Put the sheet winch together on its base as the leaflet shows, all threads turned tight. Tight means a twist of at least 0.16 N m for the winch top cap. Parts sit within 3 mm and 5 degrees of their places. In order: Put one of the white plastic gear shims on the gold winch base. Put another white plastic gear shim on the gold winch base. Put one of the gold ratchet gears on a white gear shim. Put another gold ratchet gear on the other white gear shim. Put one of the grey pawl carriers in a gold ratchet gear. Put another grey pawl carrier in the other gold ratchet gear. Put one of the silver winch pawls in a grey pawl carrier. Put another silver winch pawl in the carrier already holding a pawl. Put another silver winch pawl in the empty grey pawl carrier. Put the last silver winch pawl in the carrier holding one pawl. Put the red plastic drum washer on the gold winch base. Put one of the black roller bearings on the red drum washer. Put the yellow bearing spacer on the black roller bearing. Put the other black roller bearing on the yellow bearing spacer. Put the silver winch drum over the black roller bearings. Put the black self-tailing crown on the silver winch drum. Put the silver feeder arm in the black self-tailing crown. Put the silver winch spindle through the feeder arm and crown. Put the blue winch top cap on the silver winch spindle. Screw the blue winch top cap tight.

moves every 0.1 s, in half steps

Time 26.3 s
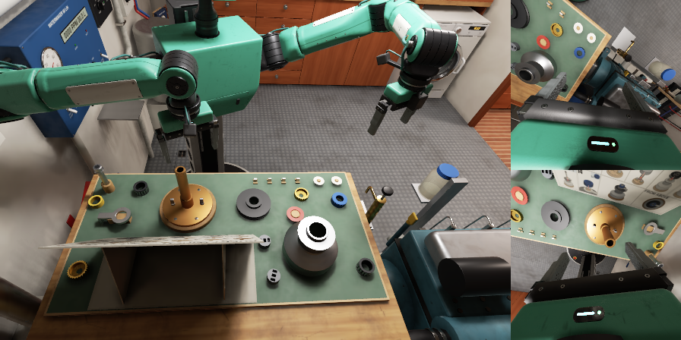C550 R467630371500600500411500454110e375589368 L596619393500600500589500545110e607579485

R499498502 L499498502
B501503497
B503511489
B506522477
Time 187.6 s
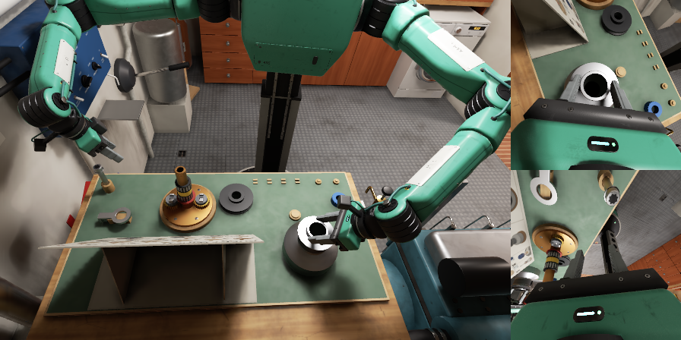C550 R409651387533591526438500578048e375584464 L548663338443577529544500590058e644590382

L500454503
L488422508e501460496
L474400514e498448493
L464392519e494450492
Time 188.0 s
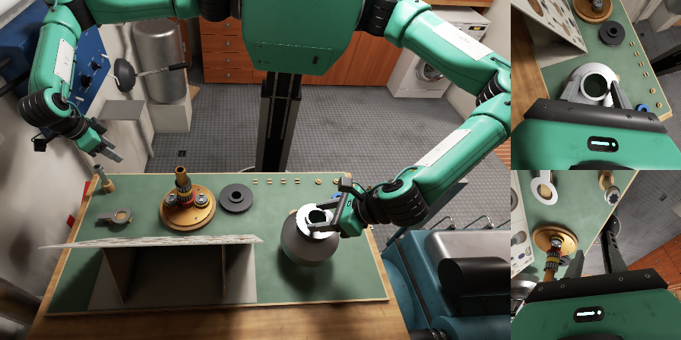C550 R409651388533591526438500578048e375584464 L544647339443577529544500590058e645582381

L460400521e485460490
Re502506491 L457400518e482456490
L456402520e478452489
Re501510496 L456404523e477458490
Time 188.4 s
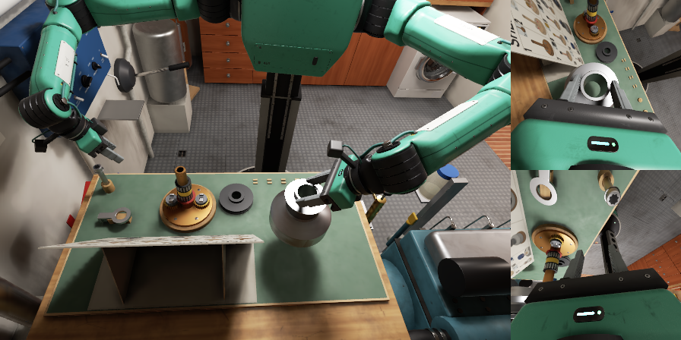C550 R409652387533591526438500578048e375585464 L533627344443577529544499590058e642571380

L453402523e471456488
L442414527e462458486
L429434533e448468481
L416454535e435474477
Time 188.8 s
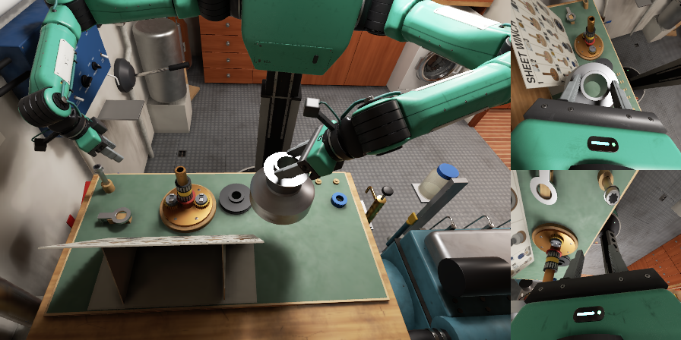C550 R409651388533591526438500578048e375584464 L518611350443577529544500590058e635562377

L409472534e429482478
L407486536e423492478
L409490537e419494480
L408494539e417496483
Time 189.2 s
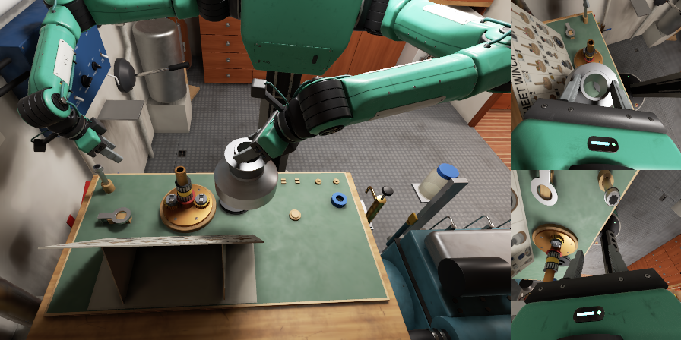C550 R409651387533591526438500578048e375584464 L497609357443577529545500589058e619558373

L408494539e411496486
L406494537e410498490
L406496535e405502494
L407498533e403502498
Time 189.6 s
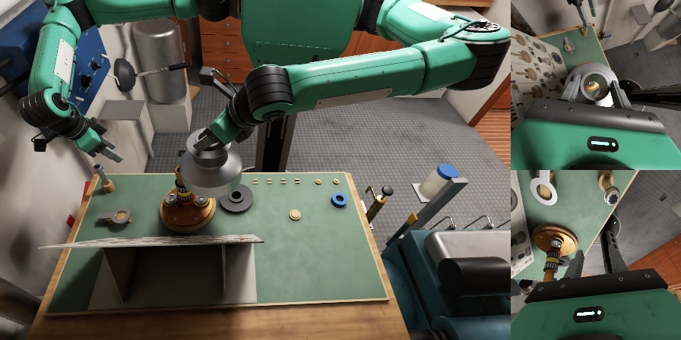C550 R409651388533591526438500578048e375584464 L477610364443577529545499589058e599557371

L409500532499500502500e407504503
L416500530e407506506
L427504526e418512508
L457516516e448520505
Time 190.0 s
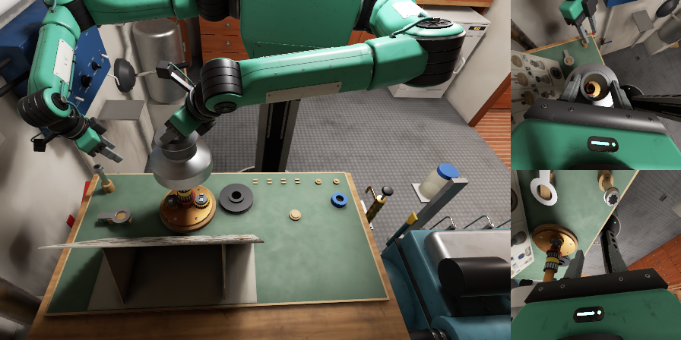C550 R409651387533591526438500578048e375584464 L458612370443577529545500589058e581557372

L485530508e473528500
L503540500e489532498
L508544499e494534498
L507552501e491536498
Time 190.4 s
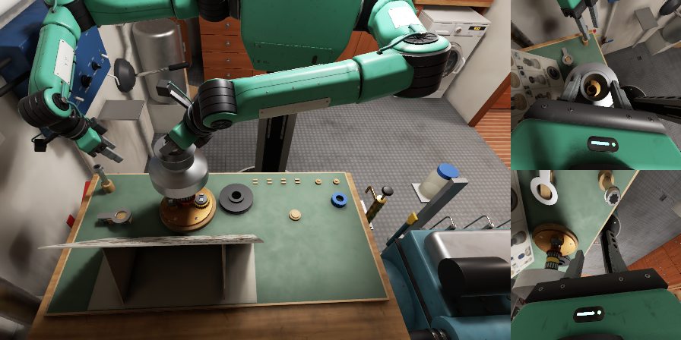C550 R409651387533591526438500578048e375584464 L455622371443577528545500589058e578563372

L503552503e490536499
L502548504e492534501
L503538505
L505516504
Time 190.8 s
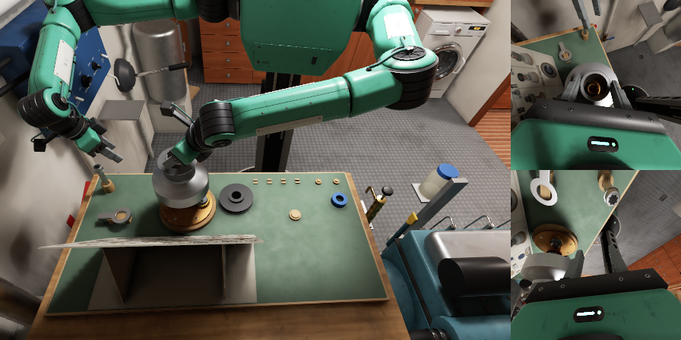C550 R409652387533591526438500578048e375584464 L455635371443577529545500589058e576570372

hold
hold
L506492502
hold
hold
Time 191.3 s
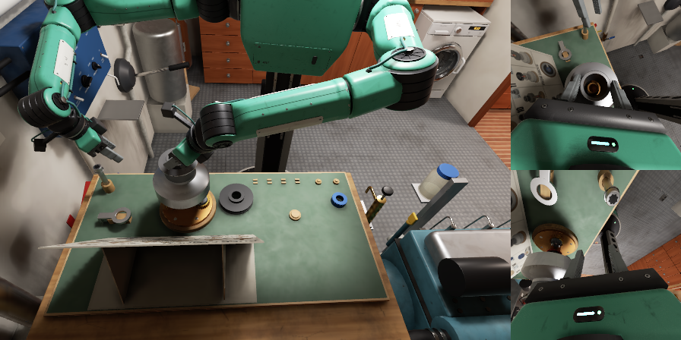C550 R409651388533591526438500578048e375584464 L455635371443577528545500589058e576570372

hold
L506492502
hold
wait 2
L503502503498500499500
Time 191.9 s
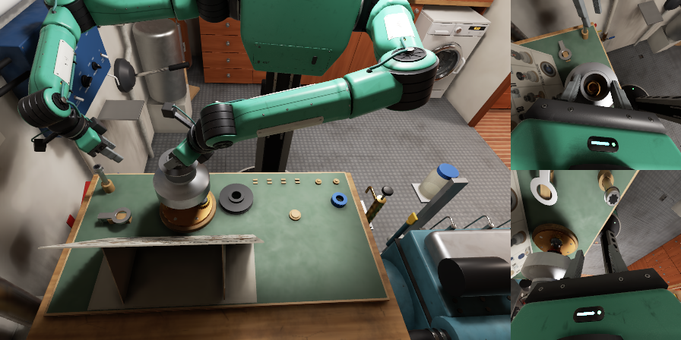C550 R409651387533591526438500578048e375584464 L455635371443577528545500589058e577570372

L502510501498500496500
L502510501
L503508503
L505516504
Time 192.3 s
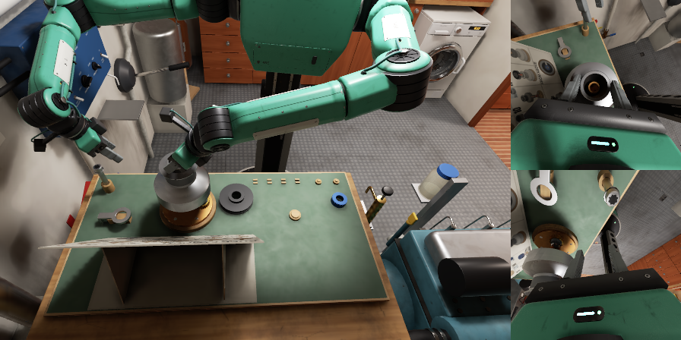C550 R409652387533591526438500578048e375584464 L455638371445578528545500589058e575572372

L506526502500500500500
L506540502
L505546504
L505544504
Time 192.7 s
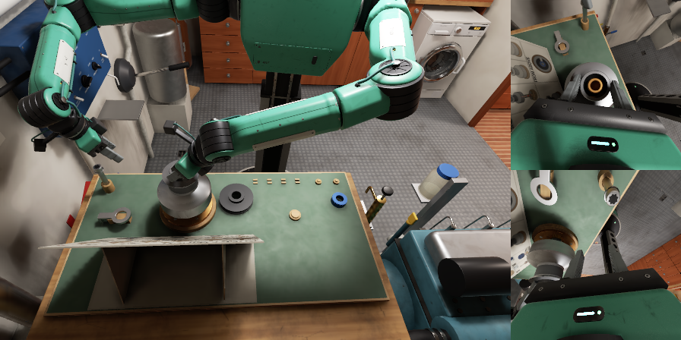C550 R409651388533591526438500578048e375584464 L455647371445579528545500589058e574578372

L503534503
L505526504
L505516504
hold
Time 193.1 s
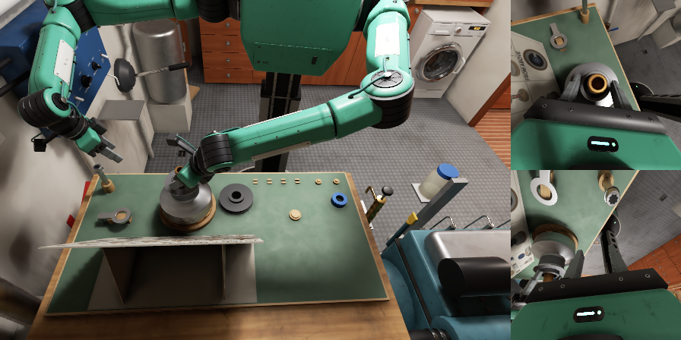C550 R409651387533591526438500578048e375584464 L455656371445579528545500589058e573583373

L504496501
hold
hold
L503500503498500499510
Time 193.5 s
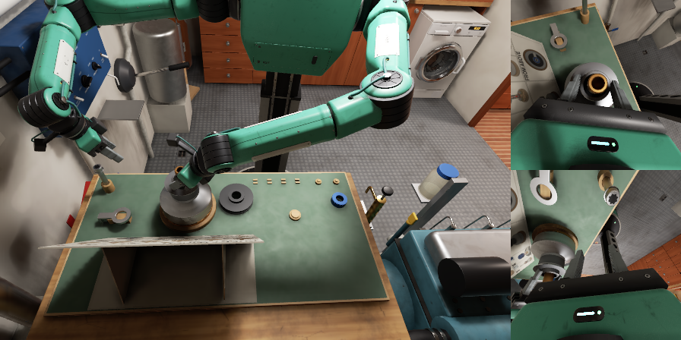C550 R409651388533591526438500578048e375584464 L455656371445579528545500589058e573583373

L503500503498500499507
hold
hold
L508490499
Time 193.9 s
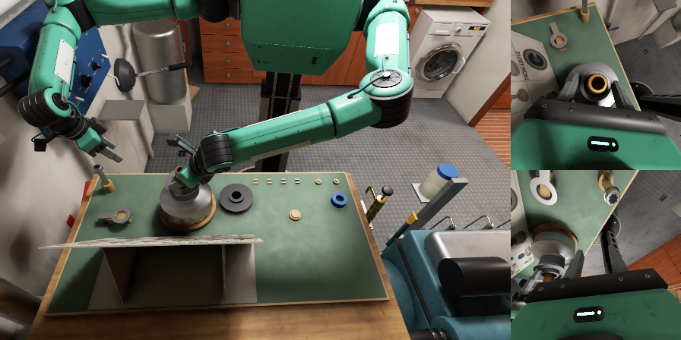C550 R409651388533591526438500578048e375584464 L455656371445579527545500589065e572583373

L521474494
L536460486
L551454481500500503500
L569460478502502504500
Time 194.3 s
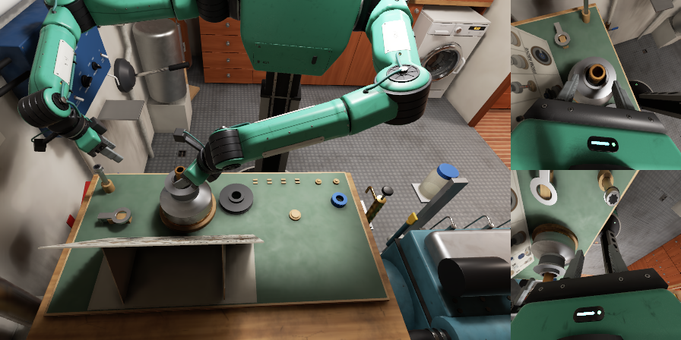C550 R409651388533591526438500578048e375584464 L462649368445579527545500590065e580578371

L586476477503504505500e580494490
L586508493503508503500e571512495
L576546519502514501500e558538500
L561572540502518501500e541556504
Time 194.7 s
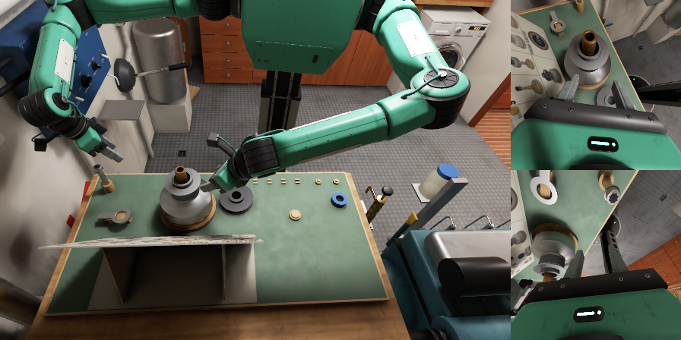C550 R409651388533591526438500578048e375584464 L478649365444577531548500587065e597581370

L554580545500518500500e532556506
L550578543500518500500e525552508
L551580542500518500500
L546570538500516500500
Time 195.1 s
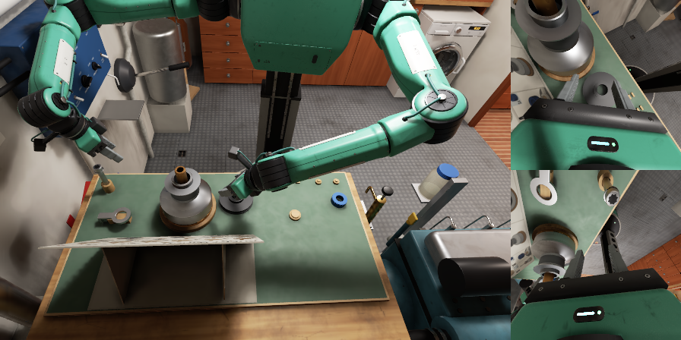C550 R409651388533591526438500578048e375584464 L491669376449577539562500579065e604592371

L534550527500512500500
L520528517500508500500
L509512508
L503500503
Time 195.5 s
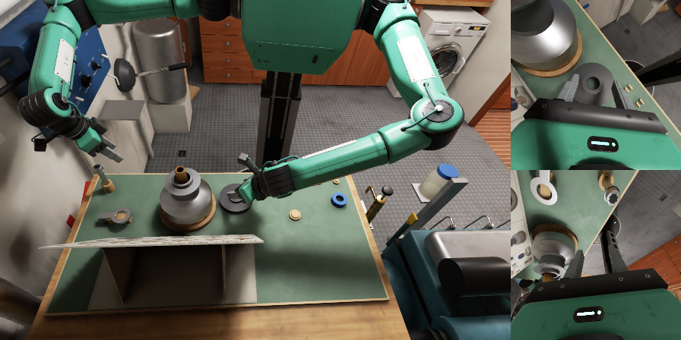C550 R409651388533591526438500578048e375584464 L495677379452576543566500575065e606598373

hold
hold
L499512504
L492526506
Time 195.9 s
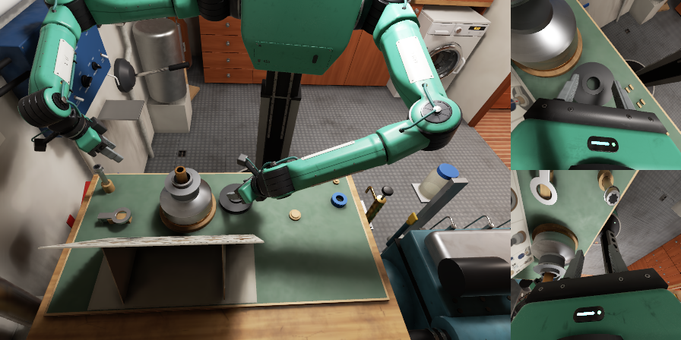C550 R409651388533591526438500578048e375584464 L495678379452577543566500575065e606598373

L491532508
L492530506
L496526505
L500520503
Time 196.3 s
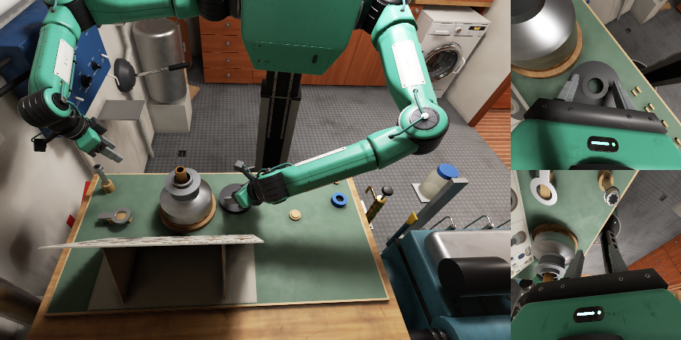C550 R409651388533591526438500578048e375584464 L493686380452577543566500575065e602603374

L503510503
hold
hold
L500498503500500500477
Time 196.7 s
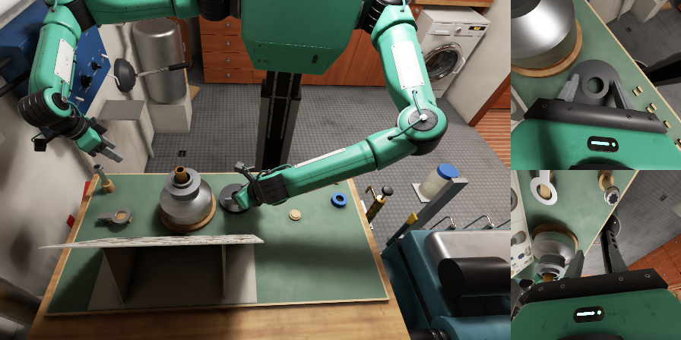C550 R409651388533591526438500578048e375584464 L493687380452577543566500575065e602604374

hold
hold
hold
L503494503
L503478503
